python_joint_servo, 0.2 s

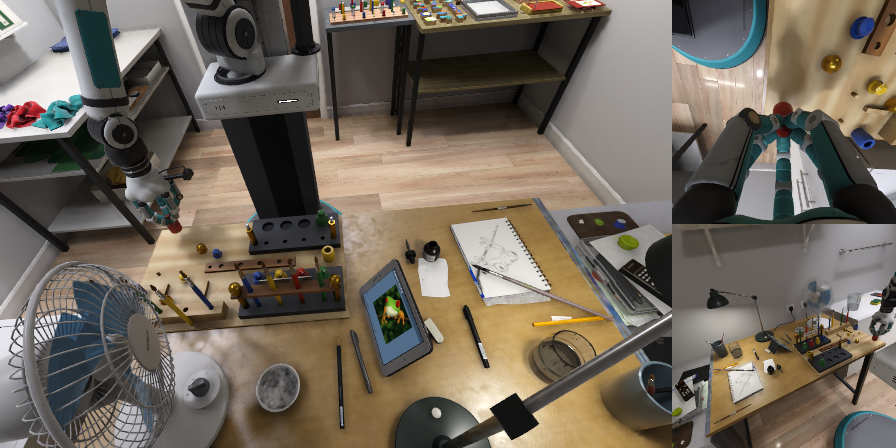R joints 33 26 132 4 18 8, 390 -211 90, 7 -2 -100, 71 -71 6, 11, tips 0 -13 145, 13 -4 146, 8 11 146, -8 10 146, -13 -4 146. Torso joints 698. Base. Camera 964 244 668, -65 -2 -76, 6 100 -7
arm.servo_j([0.582, 0.460, 2.311, 0.070, 0.306, 0.136])
arm.gripper.move(0.011)
arm.move_thumb(0.000, -0.013, 0.145)
arm.move_index(0.013, -0.004, 0.146)
arm.move_middle(0.008, 0.011, 0.146)
arm.move_ring(-0.008, 0.010, 0.146)
arm.move_little(-0.013, -0.004, 0.146)
torso.move(0.698)
base.move(0.000, 0.000, 0.000)

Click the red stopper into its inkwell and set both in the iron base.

arm.servo_j([0.469, 0.399, 2.383, 0.073, 0.296, 0.123])
arm.gripper.move(0.009)
arm.move_thumb(0.000, 0.005, 0.133)
arm.move_index(-0.015, 0.005, 0.125)
arm.move_middle(-0.009, -0.012, 0.125)
arm.move_ring(0.010, -0.013, 0.125)
arm.move_little(0.014, 0.004, 0.126)
